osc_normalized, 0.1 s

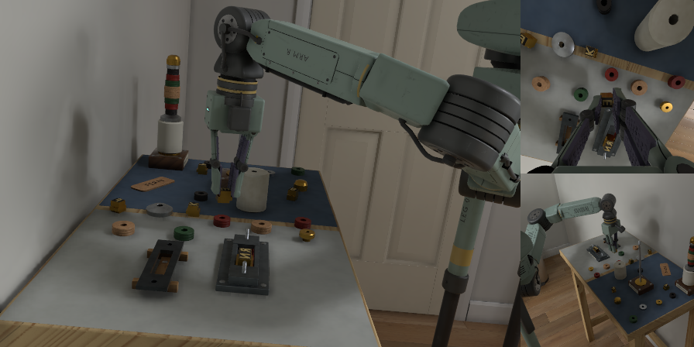R 692 -130 949, 4 -1 -100, -99 16 -4, 17. Base. Camera 1009 644 1219, -42 -86 -28, -91 41 9

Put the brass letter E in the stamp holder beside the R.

[0.007, 0.153, -0.006, -0.009, -0.022, -0.094, 0.84, 0.000, 0.000, 0.000]
